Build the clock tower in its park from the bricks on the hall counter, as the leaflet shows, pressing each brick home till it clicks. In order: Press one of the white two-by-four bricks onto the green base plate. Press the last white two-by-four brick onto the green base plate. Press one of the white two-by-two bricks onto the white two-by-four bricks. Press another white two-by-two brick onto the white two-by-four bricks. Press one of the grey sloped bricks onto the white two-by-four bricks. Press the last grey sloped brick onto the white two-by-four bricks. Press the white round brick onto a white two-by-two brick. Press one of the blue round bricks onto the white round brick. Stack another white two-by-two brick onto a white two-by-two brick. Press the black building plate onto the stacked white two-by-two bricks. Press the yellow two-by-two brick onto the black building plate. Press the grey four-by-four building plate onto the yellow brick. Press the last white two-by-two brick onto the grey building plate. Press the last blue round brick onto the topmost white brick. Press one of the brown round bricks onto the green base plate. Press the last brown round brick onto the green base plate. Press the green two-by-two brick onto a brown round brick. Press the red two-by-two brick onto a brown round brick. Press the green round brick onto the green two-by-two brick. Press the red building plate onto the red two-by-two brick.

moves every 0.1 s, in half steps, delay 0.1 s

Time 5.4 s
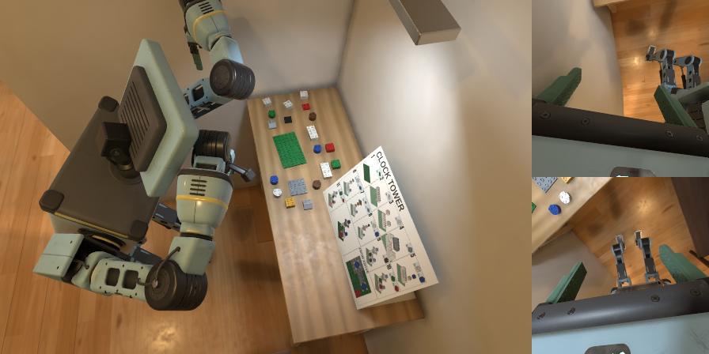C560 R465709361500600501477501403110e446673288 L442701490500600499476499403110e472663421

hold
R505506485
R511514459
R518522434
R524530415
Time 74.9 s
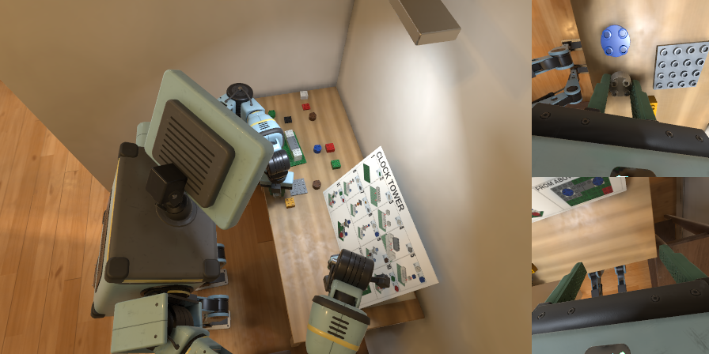C560 R538733295500600501511500401110e500694229 L501778392500600500599500485030e470727462

L501478501
L504458507
L518454533500496500500
L532460563500492500500
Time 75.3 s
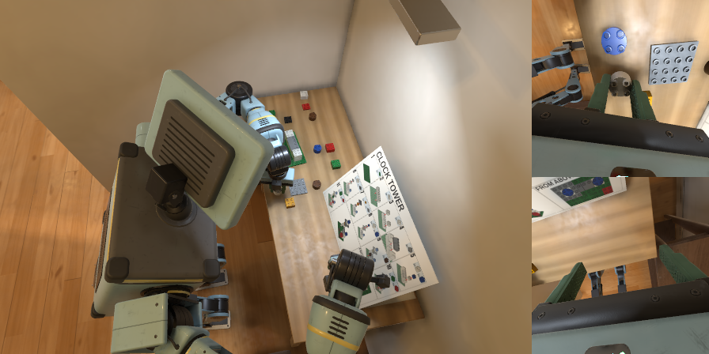C560 R538733294500600501511501401110e500694229 L503771395500600500599500486030e469723464

L541466579499492501500
L545470583500492500500
L547472585501492499500
L542474584501492499500
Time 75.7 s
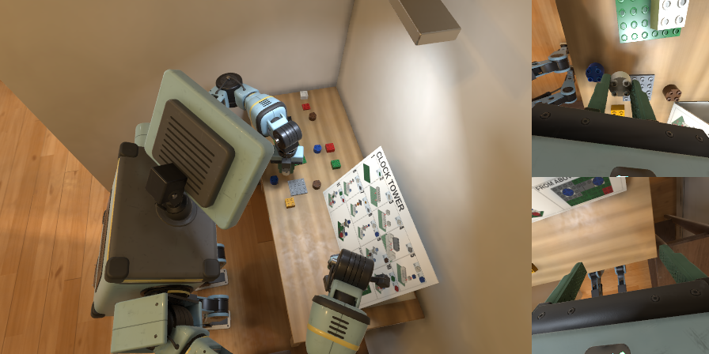C560 R538733295500600501511501401110e500694229 L513764413500600500600500492030e461720470

L541474579500492500500e481480512
L538480571500492500500
L530496556501494499500
L521510542503494500500
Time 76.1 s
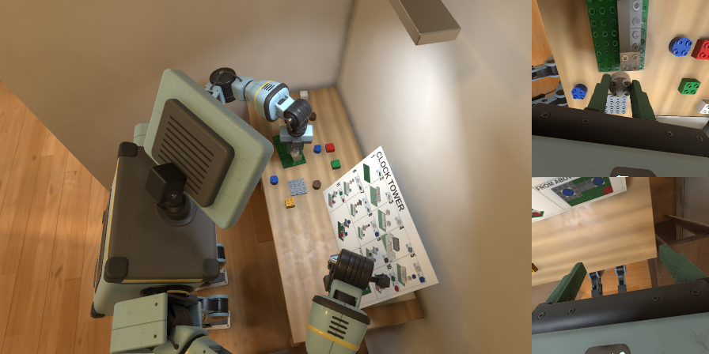C560 R538733295500600501511501401110e500693229 L520760429500600499600500498030e457717472

L512518522
L503522506
L500516500
hold
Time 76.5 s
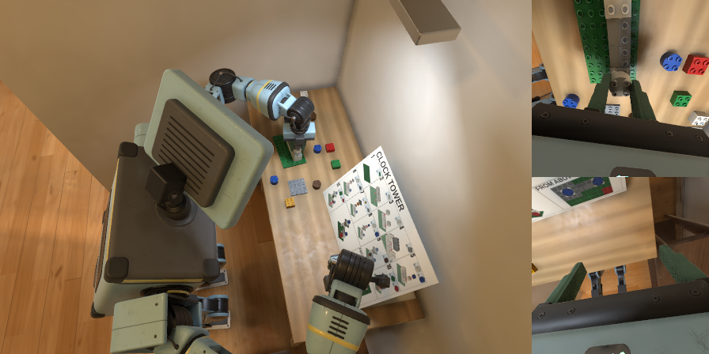C560 R538733295500600501511500401110e500693229 L522764432500600500600500500030e457718472

hold
L500504497
L500508497
L500510500
L500510500
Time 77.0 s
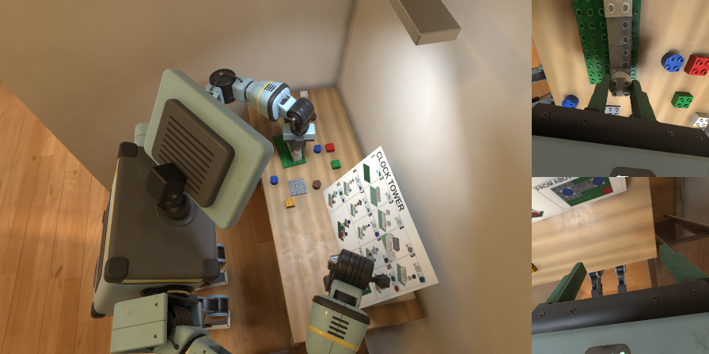C560 R538733295500600501511501401110e500693229 L522765431500600500600500500030e457719472

L500510500
L500512500
L500518500
L500520500
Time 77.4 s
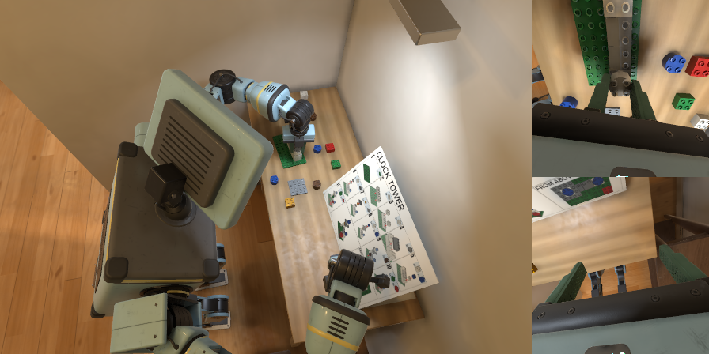C560 R538732295500600501511501401110e500693229 L522766431500600500600500500030e457719472

L500518500
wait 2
L500510500
L500502500500500500513
hold
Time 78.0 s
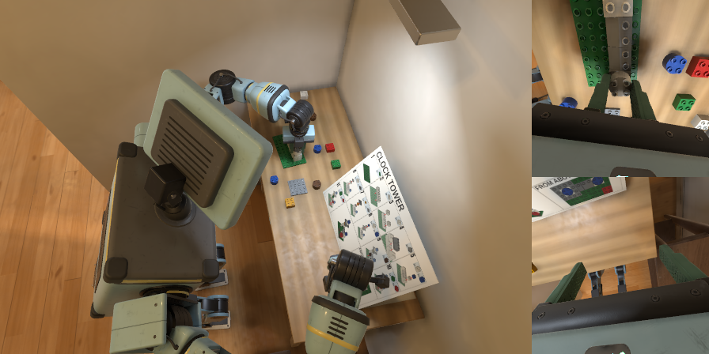C560 R538733295500600501511501401110e500694229 L522767431500600500600500500031e457719472

L500500500
hold
L500494500
L500476500
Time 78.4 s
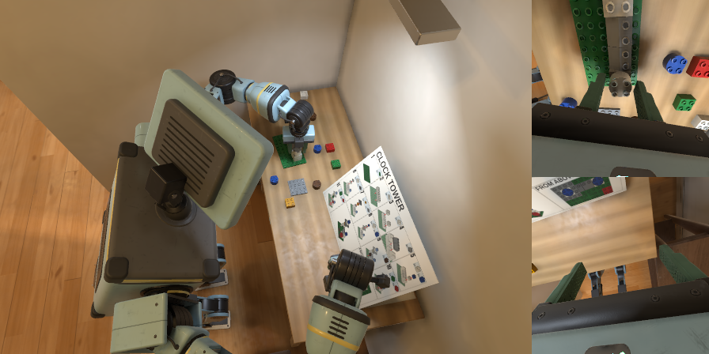C560 R538732295500600501511501401110e500693229 L522767431500600500600500500043e457719472

L496456496500502500503
L472462468500512500500
L447482439500522500500
L433500429499528501500
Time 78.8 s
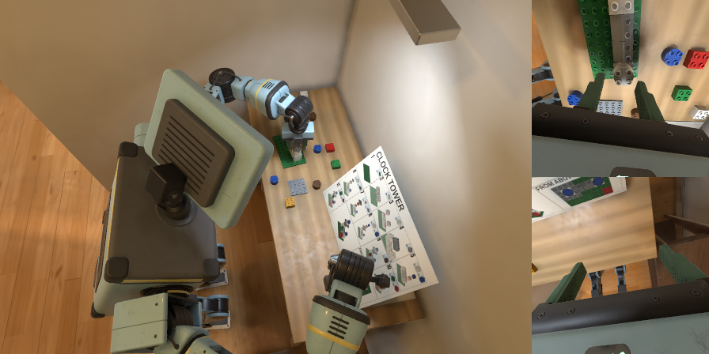C560 R538733295500600501511500401110e500693229 L518760427500600500600500493046e457717472

L428512424499530501500e500500500
L433526426499528501500
L441538434499526501500
L460546457499520501500
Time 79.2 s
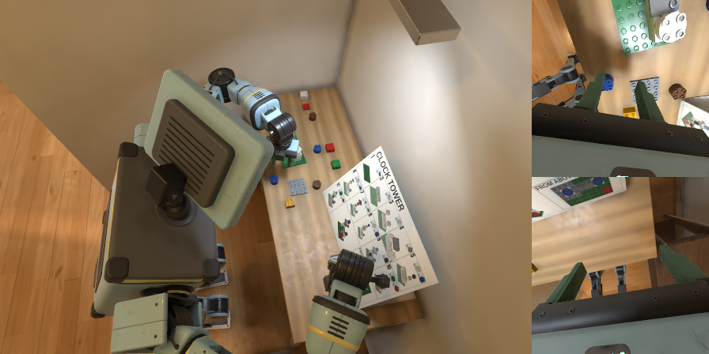C560 R538733295500600501511501401110e500694229 L503763411500600500596500472046e458719472

L481546479500514500500
L491528492500508500500
L497508497
hold
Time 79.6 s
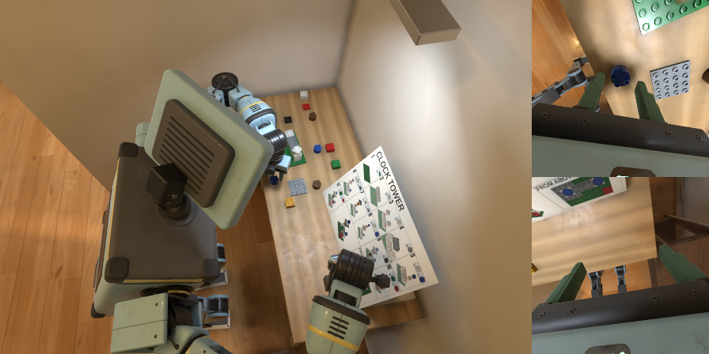C560 R538733295500600501511500401110e500694229 L499771406500600500593500463046e458722471

hold
L500516500
L501530501
L501532501
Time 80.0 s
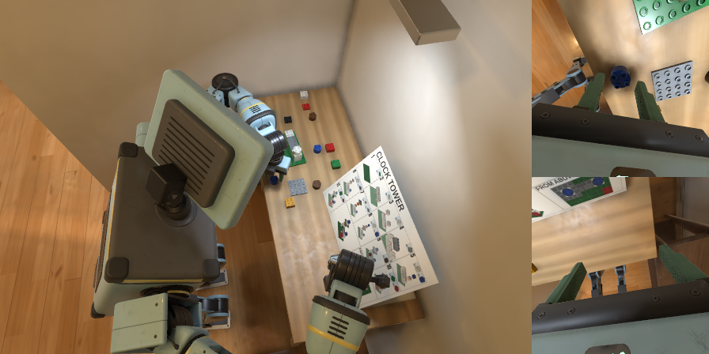C560 R538733295500600501511501401110e500694229 L499774406500600500593500463046e458723471

L500528500
L499516499
hold
L500500500
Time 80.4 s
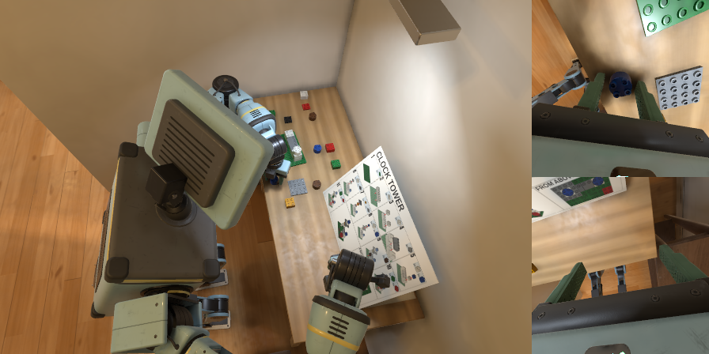C560 R538733295500600501511501401110e500694229 L499778406500600500593500463046e457725471

L500500500500500500460
L500500500500500500460
L500500500500500500460
hold
hold
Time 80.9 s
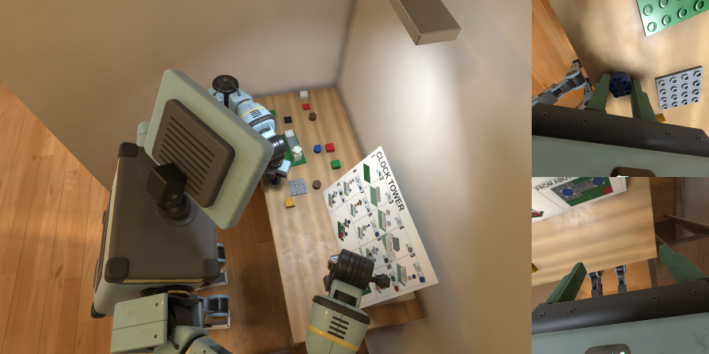C560 R538733295500600501511501401110e500694229 L499778406500600500593500463030e457725471

hold
L501478501
L507454507
L526444527500496500500
L547446552500492500500e490470507
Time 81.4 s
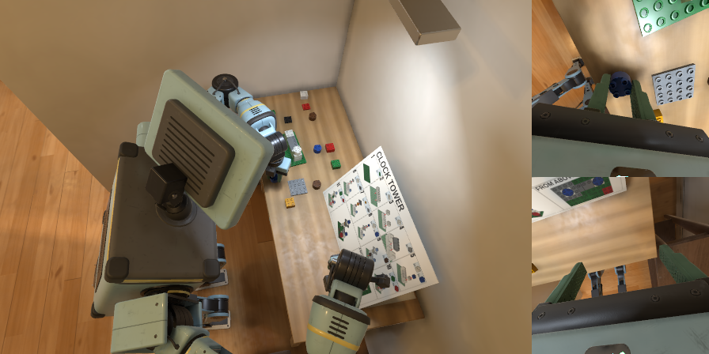C560 R538733295500600501511501401110e500694229 L500771407500600500593500464030e457722472

L557448565500492500500e490470507
L560450567500492500500
L560456565500492500500
L556462561501494499500
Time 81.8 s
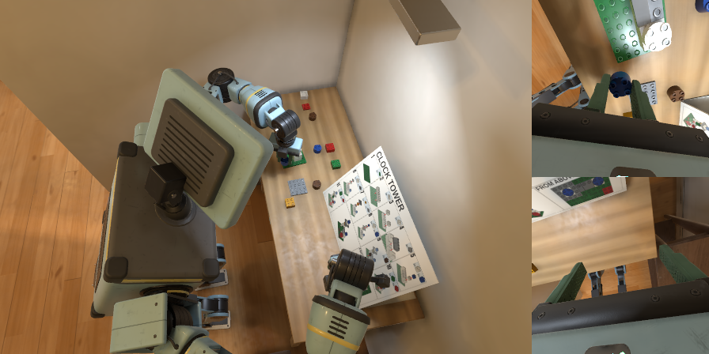C560 R538733295500600500511500401110e500693229 L513760422500600499595500470030e456717473

L544478550503496500500
L534494537503496500500
L519512518
L506522505
